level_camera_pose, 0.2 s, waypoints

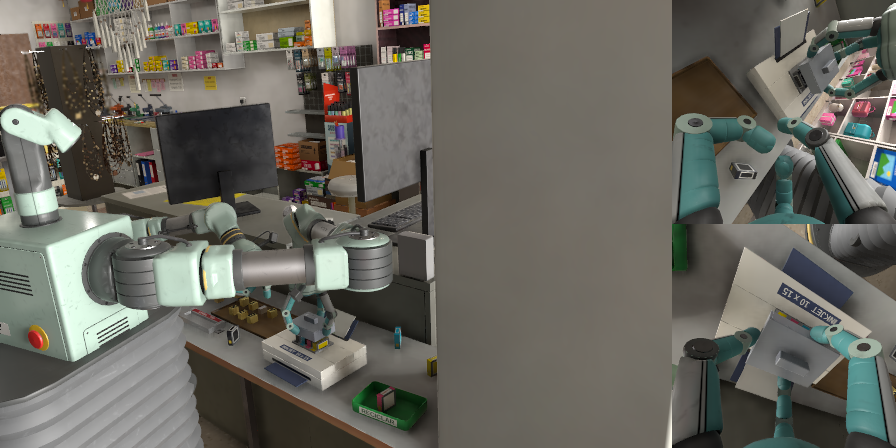R -93 600 1160, 0 100 0, -70 1 72, 65, tips 0 -38 146, 36 21 146, -37 22 146. L -214 569 1286, 49 70 -51, 49 -71 -50, 10, tips 0 0 146, 16 -9 108, -17 -10 108. Base. Camera 699, -2 30 95, 100 7 0
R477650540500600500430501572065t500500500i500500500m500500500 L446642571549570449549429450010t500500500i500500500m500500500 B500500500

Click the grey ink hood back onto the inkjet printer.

R477651540500600500430500572051t500528490i461479482m539479482 L446642571549570449549429449010m501500501
